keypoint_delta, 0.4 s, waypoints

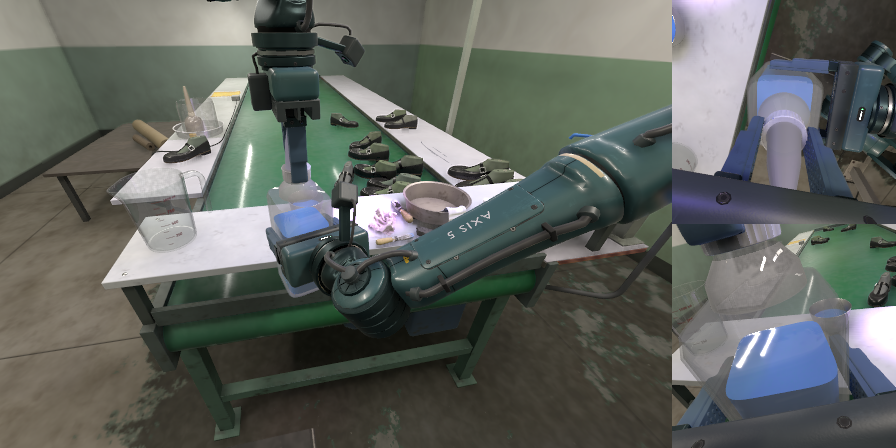R -57 258 372, -44 21 87, 89 0 45, 82. L -54 150 365, 0 100 1, 29 1 -96, 38. Camera 375, 0 56 83, 100 0 0

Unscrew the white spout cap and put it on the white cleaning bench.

R500499500506499502495499496 L500499500531500532470501466
